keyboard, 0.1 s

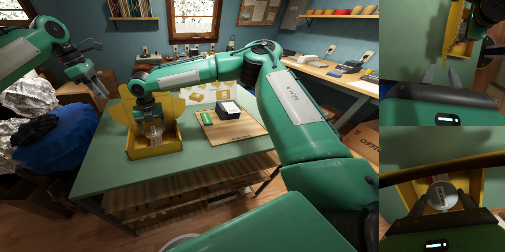R -161 388 416, 1 100 0, 97 -1 25, 81. L -342 240 461, 29 96 4, 25 -4 -97, 35. Base. Head -20 41. Camera 489, 0 66 75, 100 0 0

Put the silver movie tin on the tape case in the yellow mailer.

R> a1 f16 x3
